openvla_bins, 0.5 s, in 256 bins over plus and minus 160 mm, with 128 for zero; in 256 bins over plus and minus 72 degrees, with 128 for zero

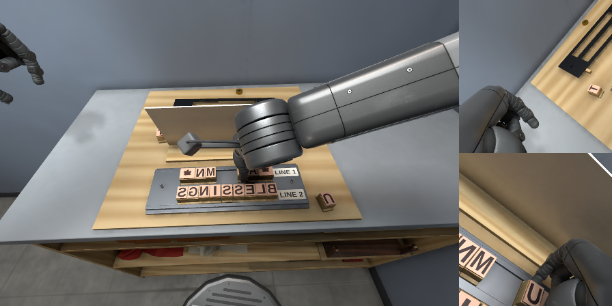R 30 41 441, 2 70 72, -4 -72 70, 15, tips 15 27 124, 15 67 125, 7 45 63, -10 43 56, -22 42 51. L -352 -113 313, 2 63 77, -29 74 -60, 25, tips 15 -19 124, 15 -75 125, 6 -43 74, -9 -40 65, -21 -39 60. Base. Head 7 42. Camera 1272, -2 -63 -77

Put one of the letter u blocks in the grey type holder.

128 129 128 133 128 128 52 128 118 130 127 137 129 128 128 128 128 128 128 128 128 128 128 128 128 128 128 128 66 128 128 128 128 128 128 128 128 128 128 128 128 128 128 128 128 128 128 128 128
